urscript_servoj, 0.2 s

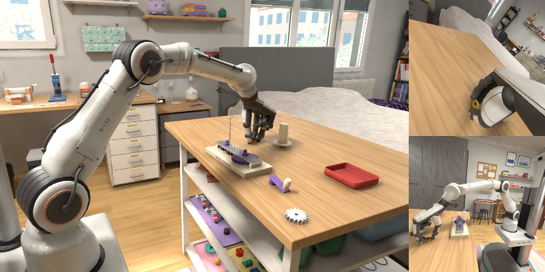R joints -17 35 70 -10 45 -15, 792 244 21, -1 -1 -100, 95 33 -1, 22, tips 20 42 176, 34 85 177, 9 86 177, -15 61 79, -31 59 72. Torso joints 290. Base. Camera 89 -616 393, 46 83 -32, 88 -48 0
servoj([-0.2894, 0.6049, 1.2290, -0.1712, 0.7803, -0.2665])
rq_move(213)
set_thumb([0.020, 0.042, 0.176])
set_index([0.034, 0.085, 0.177])
set_middle([0.009, 0.086, 0.177])
set_ring([-0.015, 0.061, 0.079])
set_little([-0.031, 0.059, 0.072])
set_torso([0.290])
set_base([0.000, 0.000, 0.0000])

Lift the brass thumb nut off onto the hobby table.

servoj([-0.2884, 0.5995, 1.2260, -0.1762, 0.7930, -0.2703])
rq_move(179)
set_thumb([0.021, 0.033, 0.176])
set_index([0.034, 0.097, 0.177])
set_middle([0.009, 0.096, 0.177])
set_ring([-0.014, 0.056, 0.084])
set_little([-0.030, 0.055, 0.076])
set_base([0.000, 0.000, 0.0003])
